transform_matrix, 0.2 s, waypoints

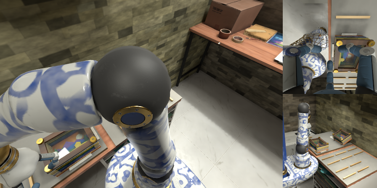R 263 296 169, 0 1 -100, 86 -50 0, 48, tips 0 -32 135, 28 16 135, -28 16 135. Base. Camera -1 103 663, 50 -40 -77, -63 -78 0
matrix: 0.504 0.864 0.000 0.263 0.864 -0.504 0.006 0.296 0.005 -0.003 -1.000 0.169; gripper: 0.048; thumb: 0.000 -0.032 0.135; index: 0.028 0.016 0.135; middle: -0.028 0.016 0.135
base: 0.000 0.000 0.000

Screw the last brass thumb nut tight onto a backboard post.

matrix: 0.503 0.864 -0.006 0.245 0.864 -0.503 0.003 0.297 0.000 -0.007 -1.000 0.190; gripper: 0.068; thumb: 0.000 -0.043 0.146; index: 0.037 0.022 0.145; middle: -0.037 0.021 0.145
